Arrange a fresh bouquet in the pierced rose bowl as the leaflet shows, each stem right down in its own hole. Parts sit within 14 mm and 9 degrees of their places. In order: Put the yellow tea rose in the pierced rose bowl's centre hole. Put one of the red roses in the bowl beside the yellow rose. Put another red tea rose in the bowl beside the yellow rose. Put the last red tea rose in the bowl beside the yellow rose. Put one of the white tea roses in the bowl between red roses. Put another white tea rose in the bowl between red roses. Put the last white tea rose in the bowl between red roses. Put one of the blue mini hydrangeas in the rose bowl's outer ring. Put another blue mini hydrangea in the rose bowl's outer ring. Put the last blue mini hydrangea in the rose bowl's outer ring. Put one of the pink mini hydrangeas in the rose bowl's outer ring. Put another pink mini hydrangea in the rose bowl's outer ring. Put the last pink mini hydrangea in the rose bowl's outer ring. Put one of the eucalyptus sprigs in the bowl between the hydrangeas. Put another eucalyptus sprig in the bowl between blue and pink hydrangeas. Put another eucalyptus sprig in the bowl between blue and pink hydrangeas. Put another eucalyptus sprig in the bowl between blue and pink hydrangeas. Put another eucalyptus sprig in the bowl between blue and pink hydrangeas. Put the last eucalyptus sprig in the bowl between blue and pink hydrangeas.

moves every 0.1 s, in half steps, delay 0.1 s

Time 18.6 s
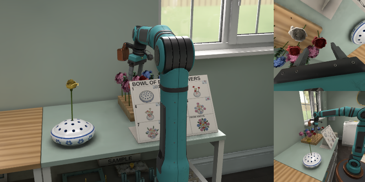C517 R494602638483598511445500416075

R486578507
R487572506
R491554504
R496528501500500500500
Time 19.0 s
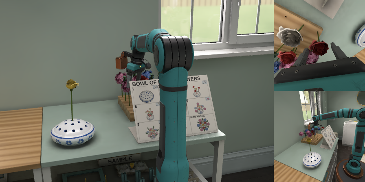C517 R491615640483598511445500416075

hold
R501502497
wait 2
R501500497500500500478
hold
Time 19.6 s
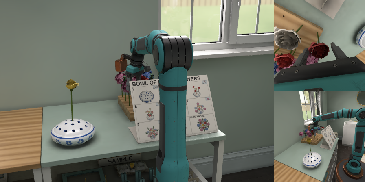C517 R491616640483598511445500416075

hold
hold
R501492497
R501476497
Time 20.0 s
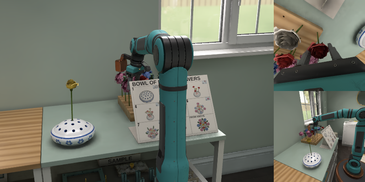C517 R491616640483598511445500416056

R501454497
R501438497
R496428498
R488422493
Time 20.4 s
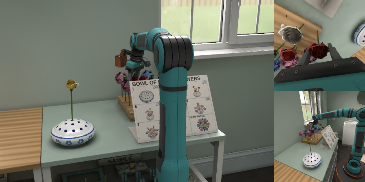C517 R491609639483598511445500416056

R469426482501502497500
R443434468499506496500
R416448453499510491500
R397460444499512491500
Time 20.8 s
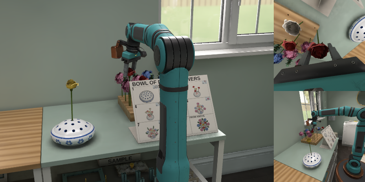C517 R483595635486598511443501418056

R386472438499512491500
R381478435499512491500
R381482435498512491500
R380484434498512491500
